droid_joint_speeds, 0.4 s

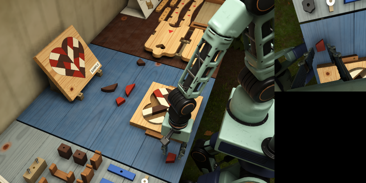R joints -41 17 4 142 -4 21 -45, 237 208 854, 0 0 -100, 100 7 0, 44. Torso joints 341. Base. Camera 138 769 1735, 28 -64 -71, -91 -41 1

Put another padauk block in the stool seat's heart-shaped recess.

[-0.01, 0.13, -0.01, 0.00, -0.03, -0.12, 0.01, 0.68, 0.000, 0.000, 0.000, 0.000]
